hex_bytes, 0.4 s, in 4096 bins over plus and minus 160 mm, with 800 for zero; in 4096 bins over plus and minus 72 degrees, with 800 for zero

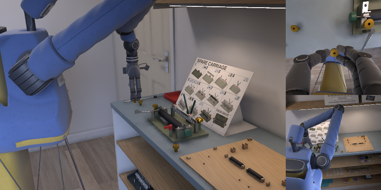R -66 487 1533, 0 100 0, 20 0 -98, 15, tips 0 -19 176, 15 18 178, -15 18 177. Base. Camera 597, -1 30 95, 100 5 0

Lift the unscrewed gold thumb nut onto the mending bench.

7C578BAC57F4804823FFB80080080080080E80A800800800800800800
